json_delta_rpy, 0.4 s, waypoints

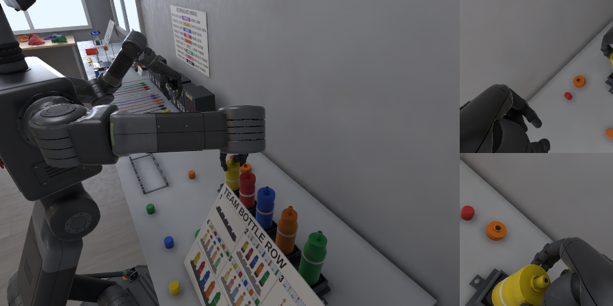R 487 -174 149, -1 1 -100, 99 -17 -1, 48, tips 15 16 124, 23 79 125, 6 78 125, -10 40 62, -21 40 56. L 451 117 351, 0 0 -100, -91 42 0, 8, tips 15 -30 125, 15 -63 126, 6 -43 75, -10 -40 66, -22 -39 59. Base. Camera -64 -742 732, 57 60 -56, 72 -69 -1

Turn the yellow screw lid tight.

{"right": {"position": {"x": 0.7, "y": 1.7, "z": -0.3}, "rotation": {"roll": -0.6, "pitch": -0.2, "yaw": -48.4}, "grip": 0.34, "thumb": {"thumb_x": 4.0, "thumb_y": 38.8, "thumb_z": -11.1}, "index": {"index_x": -1.0, "index_y": -20.8, "index_z": -3.9}, "middle": {"middle_x": 0.0, "middle_y": -19.9, "middle_z": -5.9}, "ring": {"ring_x": 0.1, "ring_y": 0.5, "ring_z": -4.3}, "little": {"little_x": 0.1, "little_y": 0.4, "little_z": -3.1}}, "left": {"position": {"x": 0.0, "y": 0.3, "z": -0.1}, "rotation": {"roll": 0.2, "pitch": -0.2, "yaw": -0.3}, "thumb": {"thumb_x": -0.1, "thumb_y": -0.1, "thumb_z": 0.0}, "index": {"index_x": 1.6, "index_y": 1.2, "index_z": -0.1}, "middle": {"middle_x": -0.1, "middle_y": -0.1, "middle_z": -0.7}, "ring": {"ring_x": 0.0, "ring_y": 0.0, "ring_z": 0.1}, "little": {"little_x": 0.2, "little_y": 0.0, "little_z": 0.1}}, "base": {"forward": -0.2, "left": 0.1, "turn_left": 0.0}}
